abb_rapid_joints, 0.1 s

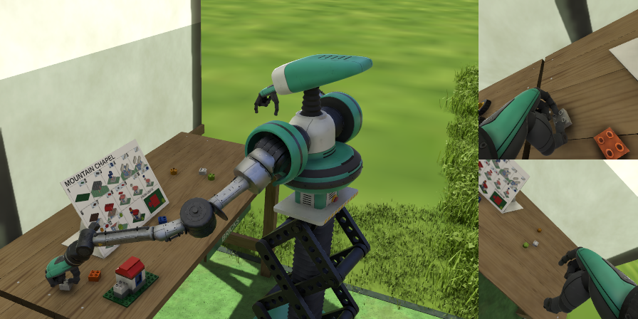R joints 23 60 13 117 75 -94 0, 441 -349 1092, 0 0 -100, 92 39 0, 49, tips 15 3 124, 15 91 125, 7 44 74, -10 40 66, -22 39 59. L joints 24 59 -2 42 70 -45 -12, 454 715 803, 6 -9 -99, -85 -52 0, 7, tips 18 -30 107, 18 -62 108, 6 -44 68, -10 -40 61, -21 -39 55. Torso joints 282. Base. Camera -656 1312 1798, 54 -72 -43, -79 -61 3
T_ROB_R: MoveAbsJ [23.3,59.7,13.1,117.3,74.8,-94.0,0.0], vmax, fine, tool0;
T_ROB_R: g_MoveTo 48.8;
T_ROB_R: Set_thumb [14.9,3.5,124.3];
T_ROB_R: Set_index [14.8,90.9,124.9];
T_ROB_R: Set_middle [6.6,43.6,74.1];
T_ROB_R: Set_ring [-9.8,40.4,66.1];
T_ROB_R: Set_little [-21.6,38.7,59.4];
T_ROB_L: MoveAbsJ [23.5,58.7,-2.2,42.5,69.6,-44.5,-11.6], vmax, fine, tool0;
T_ROB_L: g_MoveTo 7.4;
T_ROB_L: Set_thumb [17.8,-30.5,106.7];
T_ROB_L: Set_index [18.1,-61.9,108.0];
T_ROB_L: Set_middle [6.5,-43.7,68.4];
T_ROB_L: Set_ring [-9.6,-39.8,61.0];
T_ROB_L: Set_little [-20.9,-39.5,55.2];
Set_torso [282.2];
Set_base [0.0,0.0,0.0];

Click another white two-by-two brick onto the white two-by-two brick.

T_ROB_R: MoveAbsJ [23.2,59.7,13.3,117.5,74.8,-94.0,0.0], vmax, fine, tool0;
T_ROB_R: g_MoveTo 48.9;
T_ROB_R: Set_thumb [14.6,3.7,124.8];
T_ROB_R: Set_index [14.8,90.7,124.9];
T_ROB_R: Set_middle [6.6,43.6,74.2];
T_ROB_R: Set_ring [-9.8,40.5,66.2];
T_ROB_R: Set_little [-21.4,38.4,59.3];
T_ROB_L: MoveAbsJ [11.9,64.6,5.2,51.2,75.9,-48.2,-12.2], vmax, fine, tool0;
T_ROB_L: g_MoveTo 0.0;
T_ROB_L: Set_thumb [18.7,-38.4,103.3];
T_ROB_L: Set_index [19.9,-53.1,103.8];
T_ROB_L: Set_middle [6.5,-43.7,66.3];
T_ROB_L: Set_ring [-9.7,-39.9,58.7];
T_ROB_L: Set_little [-20.7,-39.4,53.9];
Set_base [-0.1,0.1,0.0];
